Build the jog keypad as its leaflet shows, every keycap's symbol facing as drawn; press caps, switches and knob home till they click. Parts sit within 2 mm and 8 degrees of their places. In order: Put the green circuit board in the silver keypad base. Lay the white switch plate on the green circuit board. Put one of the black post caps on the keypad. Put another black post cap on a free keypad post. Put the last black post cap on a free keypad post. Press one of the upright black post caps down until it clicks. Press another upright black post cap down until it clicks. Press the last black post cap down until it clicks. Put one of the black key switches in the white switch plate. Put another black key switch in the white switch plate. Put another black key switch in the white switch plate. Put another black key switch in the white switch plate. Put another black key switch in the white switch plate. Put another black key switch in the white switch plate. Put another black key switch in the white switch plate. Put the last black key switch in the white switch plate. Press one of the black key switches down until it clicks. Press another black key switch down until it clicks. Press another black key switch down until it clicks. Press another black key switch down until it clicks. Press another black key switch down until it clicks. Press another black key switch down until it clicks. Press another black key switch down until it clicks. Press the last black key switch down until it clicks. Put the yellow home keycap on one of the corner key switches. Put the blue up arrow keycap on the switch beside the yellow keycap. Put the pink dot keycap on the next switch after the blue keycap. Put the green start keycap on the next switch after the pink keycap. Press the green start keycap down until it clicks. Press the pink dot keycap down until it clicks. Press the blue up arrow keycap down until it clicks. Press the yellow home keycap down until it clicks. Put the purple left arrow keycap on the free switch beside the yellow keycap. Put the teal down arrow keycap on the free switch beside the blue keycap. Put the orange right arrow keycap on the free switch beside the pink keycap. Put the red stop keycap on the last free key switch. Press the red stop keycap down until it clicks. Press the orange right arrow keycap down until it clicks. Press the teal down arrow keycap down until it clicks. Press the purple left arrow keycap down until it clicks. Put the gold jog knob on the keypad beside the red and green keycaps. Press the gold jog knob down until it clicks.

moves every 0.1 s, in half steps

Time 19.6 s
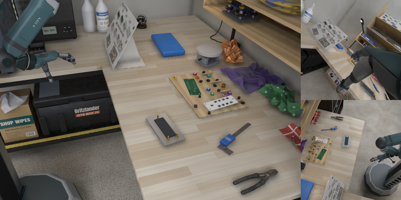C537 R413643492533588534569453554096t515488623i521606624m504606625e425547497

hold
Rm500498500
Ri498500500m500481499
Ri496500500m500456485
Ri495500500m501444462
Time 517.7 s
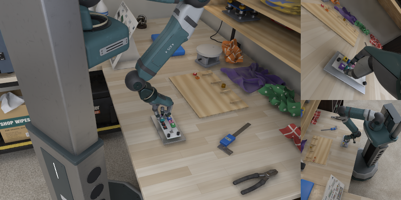C537 R518681461499600504598500521002t515535624i516560626m507544563e540556463

R500506500
R502504500500500500500
R502504500t502510497m500501499
hold
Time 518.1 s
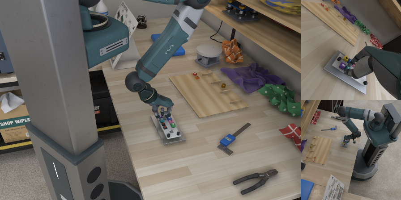C537 R518682461499600503598500521003t516535624i516560626m507545563e540557463

hold
hold
Rt501505498i501495498
Rt499500500i500500501
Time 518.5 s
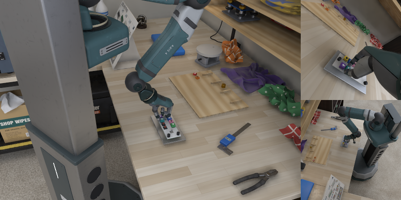C537 R518682461499600503598500521003t516534624i516560626m507545563e540557463

R500500500t500498500i500502500
Rt500496500i500504500
Ri500504499
hold
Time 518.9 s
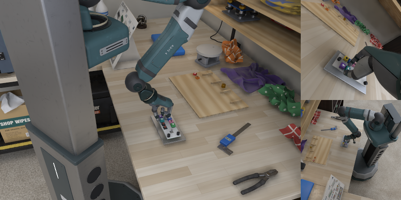C537 R518682461499600503598500521009t516531624i516564626m507545562e540557463

Ri499501500m500499505
Rt499499500m500498507
R500492502m500499508
R503476505500498500500m500500504
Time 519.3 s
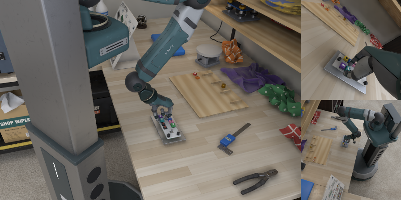C537 R518682461499600504598500521010t516529624i515565626m507543569e540556463

R517468527500492500500m500501504
R538472563502482500500m500500502
R554484594502476501500m500500502
R565494612502474501500m499500502
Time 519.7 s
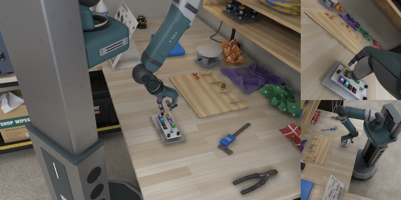C537 R525676472499600504595500531010t515529624i515565626m507544572e538545472

R568498617502478501500
R568500619504480501500
R566500620504484501500m500500501
R567502622504486501500
